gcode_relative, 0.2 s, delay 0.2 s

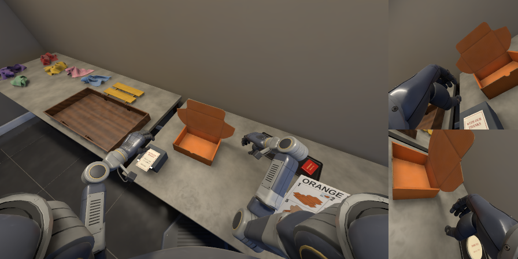R 448 -273 943, 8 3 -100, 94 34 8, 35, tips 15 22 124, 21 72 126, 4 71 126, -12 72 122, -27 74 109. L 437 211 1004, 51 -25 -83, -74 37 -56, 30, tips 15 -24 125, 21 -69 126, 3 -69 125, -12 -71 121, -28 -72 109. Base. Head 0 52. Camera 108 0 1526, 62 0 -78, 0 -100 0

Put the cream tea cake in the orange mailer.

T1 G91 G1 X0.0 Y0.0 Z0.0 A0.0 B0.0 C0.0 S96.0
T1 M100 (thumb) 0.6 -32.9 -13.5
T1 M100 (index) 0.0 31.7 -12.5
T1 M100 (middle) 0.0 37.9 -11.9
T1 M100 (ring) -0.1 34.9 -7.4
T1 M100 (little) -2.1 25.5 -7.4
T2 G91 G1 X0.0 Y0.0 Z0.0 A0.0 B0.0 C0.0 S30.0
